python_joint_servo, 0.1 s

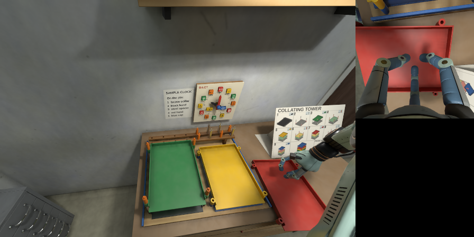R joints 54 38 91 23 62 -31, 313 -363 88, 4 33 -94, 80 -58 -17, 24, tips 0 -20 147, 17 10 147, -18 10 147. Torso joints 253. Base. Head -8 40. Camera 58 199 710, 75 -10 -65, -13 -99 0
arm.servo_j([0.939, 0.664, 1.596, 0.401, 1.081, -0.544])
arm.gripper.move(0.024)
arm.move_thumb(0.000, -0.020, 0.147)
arm.move_index(0.017, 0.010, 0.147)
arm.move_middle(-0.018, 0.010, 0.147)
torso.move(0.253)
base.move(0.000, 0.000, 0.000)
head.move(-0.132, 0.706)

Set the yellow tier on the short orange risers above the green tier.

arm.servo_j([0.852, 0.603, 1.688, 0.421, 1.036, -0.516])
